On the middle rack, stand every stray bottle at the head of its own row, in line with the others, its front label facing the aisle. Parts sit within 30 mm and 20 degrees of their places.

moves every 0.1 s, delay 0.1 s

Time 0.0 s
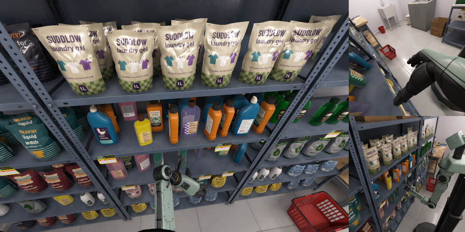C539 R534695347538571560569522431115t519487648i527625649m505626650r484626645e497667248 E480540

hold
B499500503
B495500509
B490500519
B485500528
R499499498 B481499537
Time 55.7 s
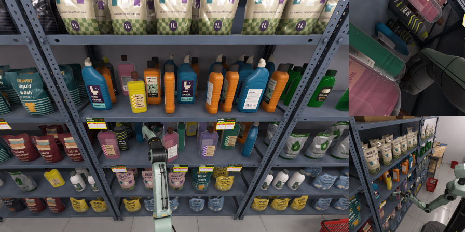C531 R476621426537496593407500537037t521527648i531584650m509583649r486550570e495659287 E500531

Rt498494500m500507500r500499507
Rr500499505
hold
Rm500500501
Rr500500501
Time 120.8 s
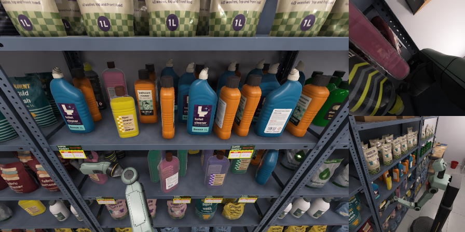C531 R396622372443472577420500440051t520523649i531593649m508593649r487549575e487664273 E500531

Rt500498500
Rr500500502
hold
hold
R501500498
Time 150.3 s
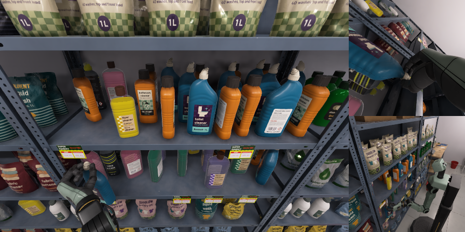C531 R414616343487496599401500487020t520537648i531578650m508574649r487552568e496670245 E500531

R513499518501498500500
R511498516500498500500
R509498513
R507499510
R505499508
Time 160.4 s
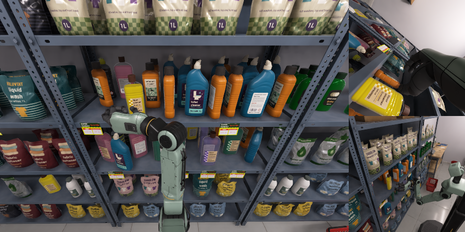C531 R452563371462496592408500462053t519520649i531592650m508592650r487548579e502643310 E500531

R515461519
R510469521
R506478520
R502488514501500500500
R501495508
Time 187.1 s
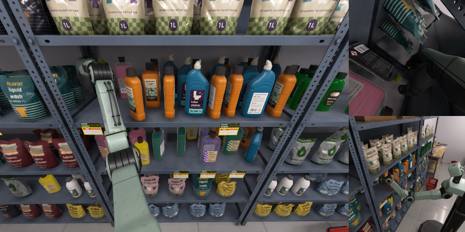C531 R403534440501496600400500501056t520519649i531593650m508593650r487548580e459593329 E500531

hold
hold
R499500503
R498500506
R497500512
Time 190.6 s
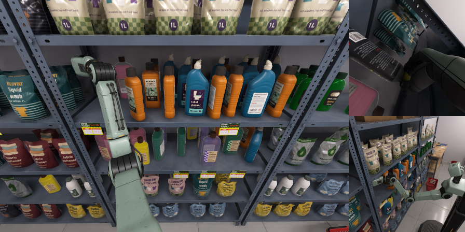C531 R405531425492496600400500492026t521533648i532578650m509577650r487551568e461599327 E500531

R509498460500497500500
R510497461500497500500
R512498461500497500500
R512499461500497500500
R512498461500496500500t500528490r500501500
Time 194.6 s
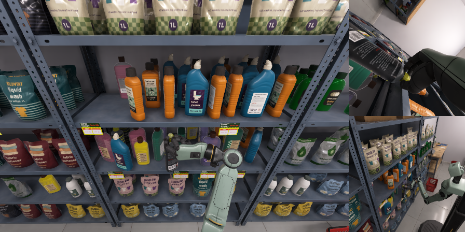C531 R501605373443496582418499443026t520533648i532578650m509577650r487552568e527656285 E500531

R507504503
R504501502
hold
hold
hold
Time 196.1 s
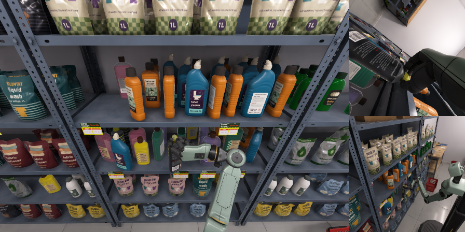C531 R505608375442496582418500442026t520533648i532578650m509577650r487552568e529656286 E500531

R507504506500499500500
R511506509
R514508512500499500500
R518510516501499500500
R520512518501499500500
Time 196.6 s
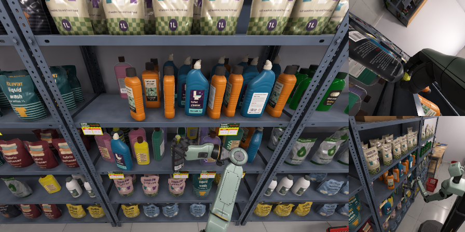C531 R510612379441496581419500441026t520533648i532578650m509577650r487552568e531653288 E500531

R520512518500499500500
R520511518499499500500
R518510516500499500500
R516508514500499499500
R512506510
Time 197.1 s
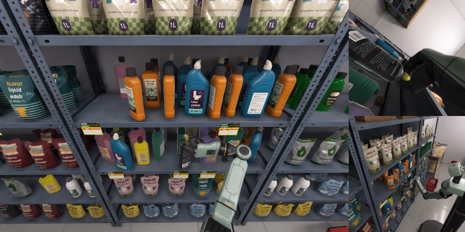C531 R521619389438495579421499438026t520533648i532578650m509577650r487552568e538646295 E500531

R508504507
R505504504500500500500
R502504502
R501504501
R500504500
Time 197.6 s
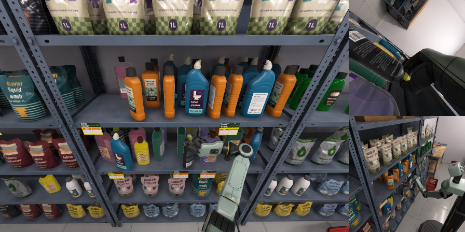C531 R525622393437496578422500437026t520533648i532578650m509577650r487552568e540643298 E500531

R500504499
R500504499t501521494i498488497m498489496
R500502500t500507499i499496499m499496499
R499502500t501500500i500501500m501500500
Rt501500500m501501500
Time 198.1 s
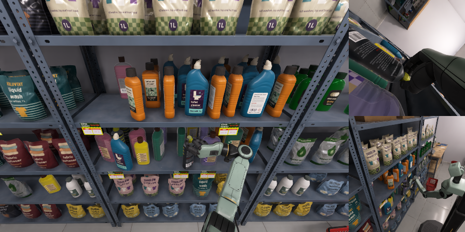C531 R525625394438496578422500438027t520532649i531578650m508577650r487552568e540643298 E500531

Rt501500500i500501500
Ri500501500m500502500
Rt501498500i500503500m500503500
Rt500497499i500506499m500506499r500499503
Rt500497499r500499506
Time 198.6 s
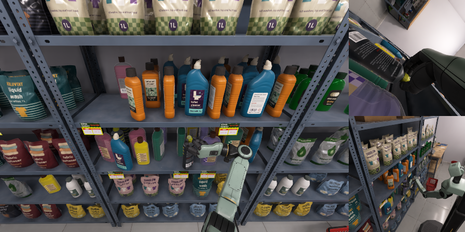C531 R525625394438496578422500438032t520529649i531581650m509580650r487552568e540643298 E500531

Rt500499500i500502500m499503500r500499506
Rt500499500i500502500m499503500r500499507
Rt500496500i499504500m499505500r500499506
Rt500493500i499508500m500508500r500498505
hold
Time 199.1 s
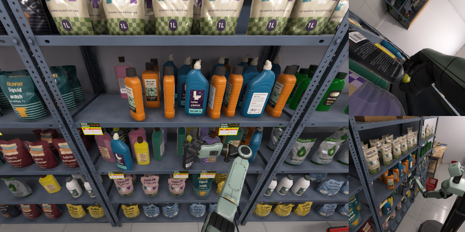C531 R525625394438496578422500438042t520526648i531587650m508586649r487550577e540643298 E500531

Ri500504500
hold
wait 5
R500500501
hold
hold
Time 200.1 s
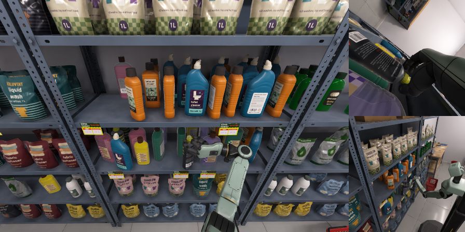C531 R525625394438496578422500438054t520520648i530593650m509593650r487548580e540643298 E500531

hold
R501500497
R502500494
R504500488
R505500482
R506500476500501500500
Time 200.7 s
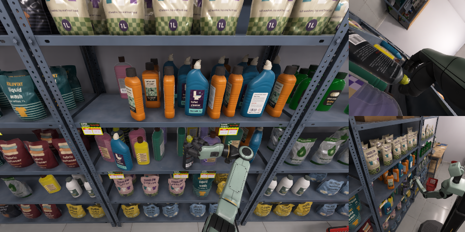C531 R526625391438496578422500438054t520520648i530593650m509593650r487548580e540645296 E500531

R506500472
R506500473500501500500
R504500478
R502500486500501500500
R501500492
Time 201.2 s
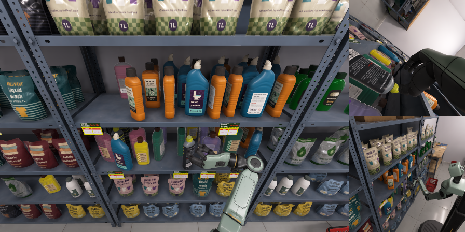C531 R529625377440496580420500440054t520520648i530593650m509593650r487548580e539651287 E500531

hold
hold
hold
R498497499t500497500i500503500m500503500
R495492498500501500500t500495500i500504500m500505500
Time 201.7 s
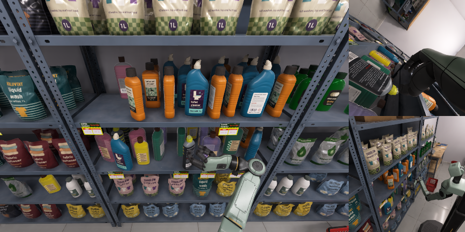C531 R529625375440497580420500440054t520520648i530593650m509593650r487548580e539653285 E500531

R490483496500503500500
R484475494500505500500
R477466492501506500500
R472460491501506501500
R470457491501506501500
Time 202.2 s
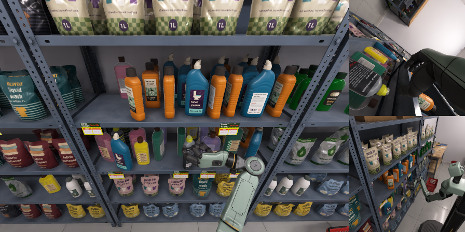C531 R522614373446497584416500446063t520515648i531597650m509598650r487548580e535655283 E500531

R470456491501506501500
R470456492501507501500
R469456493501506500500
R469456495501505500500
R469457497500505501500
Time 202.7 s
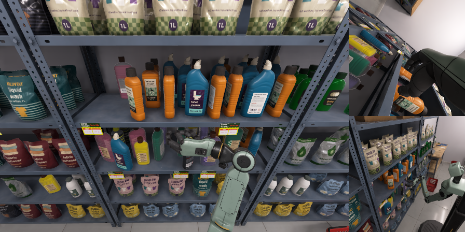C531 R506589369458496590409500458063t520515648i531597650m509598650r487548580e531655286 E500531

R468457498500505501500
R468457499501504500500
R468457501501503500500
R468457504501503501500
R468458505501503501500
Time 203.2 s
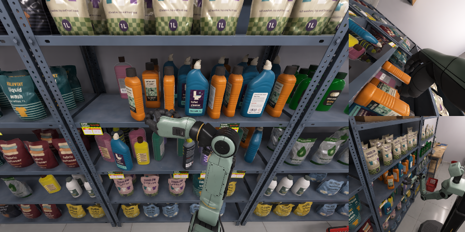C531 R489565368466497594406500466063t520515648i531597650m509598650r487548580e528644303 E500531

R468459507500503500500
R468460509500502500500
R469462512501501500500
R474469514501501500500
R479477514
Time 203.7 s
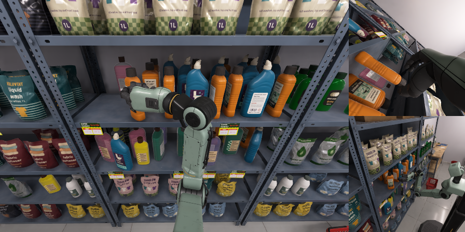C531 R471542373471496596404500471063t520515648i531597650m509598650r487548580e517625324 E500531

R487487511
R494494507
R498498503
hold
hold
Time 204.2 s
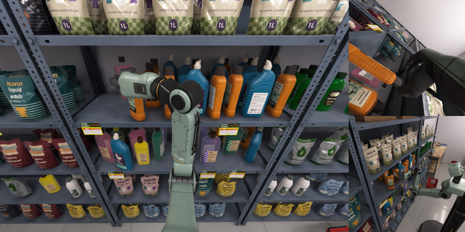C531 R464535378471496596404500471063t520515648i531597650m509598650r487548580e510618329 E500531

hold
R500499502
R498499506
R495499512500501500500
R493499517
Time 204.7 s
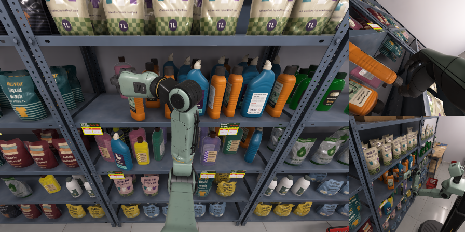C531 R464535380472496596404500472063t520515648i531597650m509598650r487548580e509618329 E500531

R490498523
R490497527500501500500t500503500i500498500m500498500
R491498525t500507500i500495500m500495500
R493498520500501500500t500510500i500492500m500492500
R496499513t500511500i500490500m500490500
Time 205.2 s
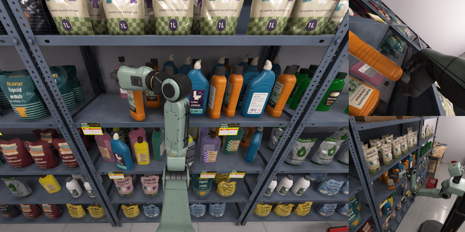C531 R459534393473496596404500473056t520519648i530594650m509594650r487548580e504616330 E500531

R498499506t500510500i500489500m500489500
R499499502t500509500i500489500m500489500
Rt500499500i500501500m500501500
Rt500511497i499498499m499498498r500501498
R500500500t501523493i499493497m499493496r500500496
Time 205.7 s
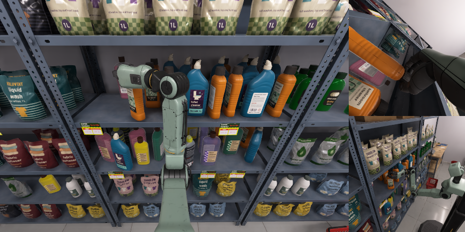C531 R458534396473496596404500473040t520526649i531585650m509585650r487548579e503615331 E500531

Rt502526493i499488497m499489496
Rt502523493m499488496r500500497
R500499500t502525493i499485497m499485496r500500497
R500496500r500500497
R501492500r500500497
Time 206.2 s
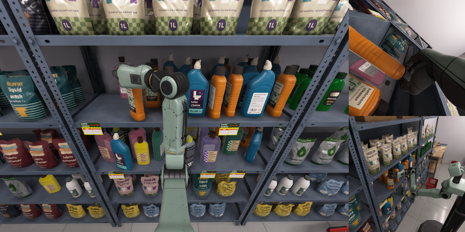C531 R458533396473496596404500473036t520530648i531585650m508585649r487549574e503614331 E500531

R500490498r500501497
R498491494
R495493490m500488496r500501497
R491495487
R487497483
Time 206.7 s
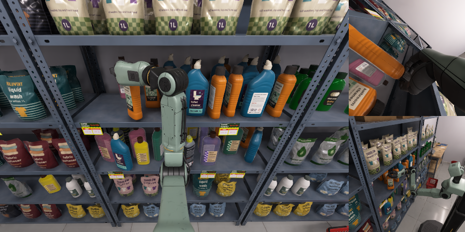C531 R456530394473496596404500473036t522529648i531585650m509584649r487550570e502612332 E500531

R484498479500499500500t499526493r500501498
R479498476500498500500
R476498475
R473498475500498501500
R470498478500497501500
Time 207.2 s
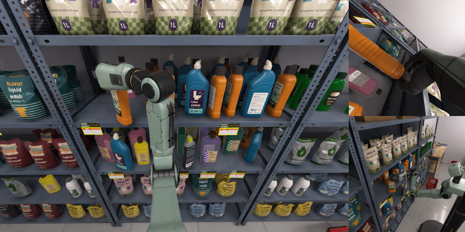C531 R445530382472496596404500472036t522529648i531585650m509584649r487551567e493613331 E500531

R469498484500497500500
R468498491501496500500
R469498499501496500500
R471499507500497500500
R472498516500497500500
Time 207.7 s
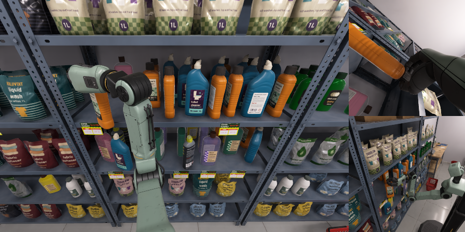C531 R427530377466496594406500466036t522529648i531585650m509584649r487551567e479613328 E500531

R473498523500496500500t498526492r500501500
R476498529500496500500
R479499534501497501500
R483498539501498501500
R485498543501498500500
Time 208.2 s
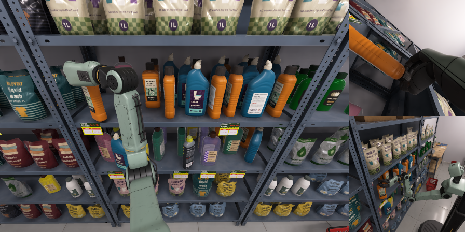C531 R413530393460496592408500460036t521529648i531585650m509584650r487552567e472610328 E500531

R488497545501498500500
R491497546500498501500
R494498544
R495498540501499500500
R497497533501499500500
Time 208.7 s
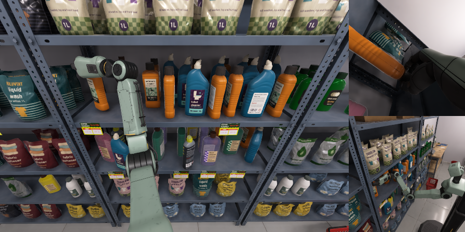C531 R406531418457497590410500457036t521529648i531585650m509584650r487552567e473599332 E500531

R498496528
R500497521
R501498515
R502499509
R502500504501499500500
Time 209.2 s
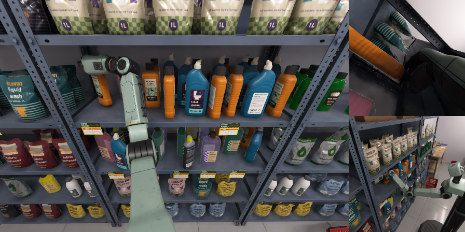C531 R404531431456496590410500456036t521529648i531585650m509584650r487552567e474589335 E500531

R501502501
R501503499
R501504499
R501503499t499520495i498489498m499490497
Rt500507499i499496499m500497499
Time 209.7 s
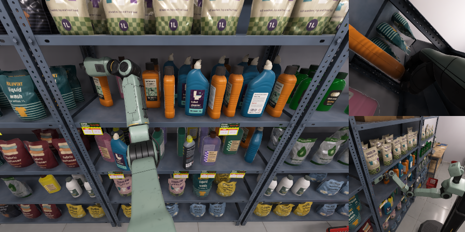C531 R405533432456496590410500456036t520529648i531585650m509584650r487552567e475590335 E500531

R500501499t500499500i501500500m500501500
Ri501501500
Rt500499500
Ri500501500m500501500
Rt500498500i500502500m500502500
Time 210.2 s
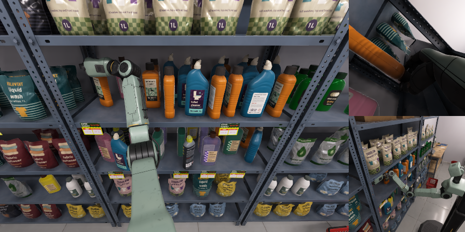C531 R404533432456495590410500456040t521527648i532587650m509586650r487552567e475591335 E500531

hold
hold
Rt500495500i499504500m500504500r500499502
Rt499492500i499507500m500507500r500499506
Rt499491500i499508500m499508500r500499506
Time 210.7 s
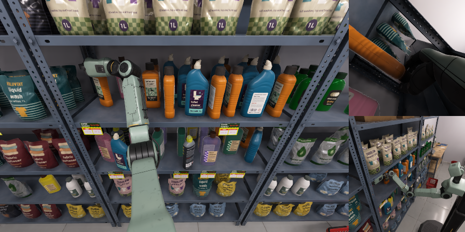C531 R404534432456496590410500456048t520523648i531590650m509590650r487551568e475591335 E500531

Rr500499507
Rr500499506
Rt500498500r500498505
Rr500499503
Rr500499502
hold
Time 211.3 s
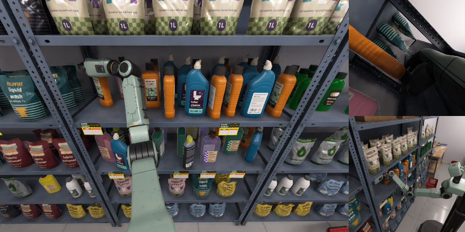C531 R404534432456496590410500456063t519515648i531597650m508597650r487548579e475591335 E500531

hold
R500500497
R501500494
R503500488499500500500
R505500481
R505500475500499500500
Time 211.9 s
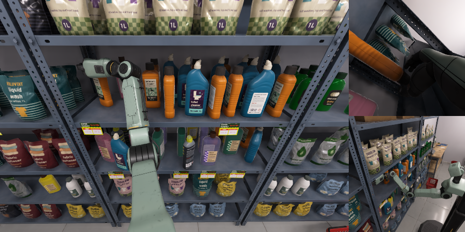C531 R405534428456496590410500456063t519515648i531597650m508597650r487548580e475593335 E500531

R505500472
R504500473
R502500478500499500500
R501500486
R501500493
